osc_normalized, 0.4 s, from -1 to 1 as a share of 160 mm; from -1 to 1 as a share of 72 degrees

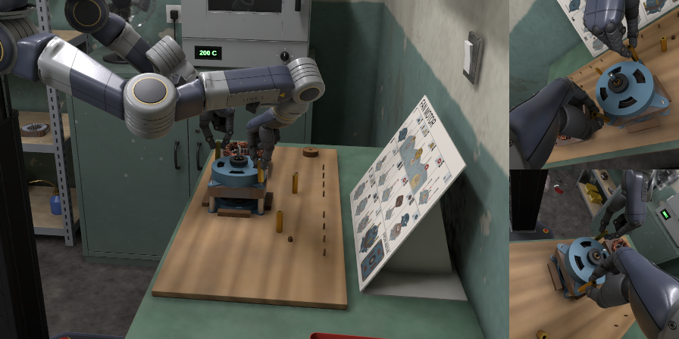R 548 -50 138, 0 0 -100, -67 74 0, 0, tips 15 38 124, 17 60 125, 7 45 63, -10 43 56, -22 42 51. L 436 54 138, 0 -1 -100, -98 -21 0, 0, tips 16 -36 124, 16 -58 125, 7 -45 63, -10 -43 56, -22 -42 51. Base. Camera 658 -1272 643, -9 92 -39, 99 11 2

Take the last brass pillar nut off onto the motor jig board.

[0.006, 0.002, 0.097, 0.000, 0.000, 0.000, 1.00, 0.007, 0.000, 0.005, 0.000, 0.000, 0.000, 0.000, 0.000, 0.000, 0.000, 0.000, 0.000, 0.000, 0.000, 0.000, 0.003, 0.000, 0.100, 0.000, 0.000, 0.000, 1.00, 0.000, 0.025, 0.006, 0.000, -0.025, 0.013, 0.000, 0.000, 0.007, 0.000, 0.000, 0.000, 0.000, 0.000, 0.000, 0.000, 0.000, 0.000]
